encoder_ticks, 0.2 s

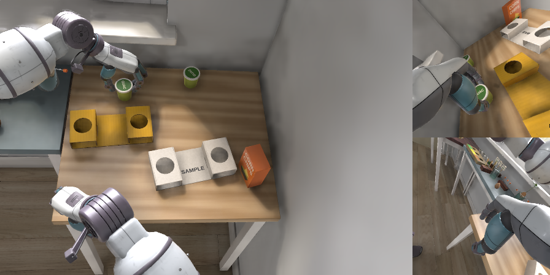R joints 15 29 -51 131 28 -74 -4, 325 63 56, 1 -1 -100, 39 92 0, 74, tips 22 11 153, 30 105 154, 6 106 154. L joints 51 29 -46 74 70 -62 -38, 757 121 59, 0 0 -100, -47 88 0, 47, tips 22 -23 153, 30 -90 154, 6 -92 154. Torso joints 568. Base. Camera 74 -228 1051, 52 5 -86, 29 -95 12
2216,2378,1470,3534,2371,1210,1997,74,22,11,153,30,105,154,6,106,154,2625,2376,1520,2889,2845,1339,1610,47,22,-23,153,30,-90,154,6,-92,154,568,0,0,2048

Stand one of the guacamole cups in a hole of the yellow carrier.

2215,2378,1470,3535,2371,1210,1997,74,22,11,153,30,105,154,6,106,154,2639,2392,1515,2919,2851,1324,1637,33,22,-32,152,30,-85,154,6,-89,154,568,0,0,2048
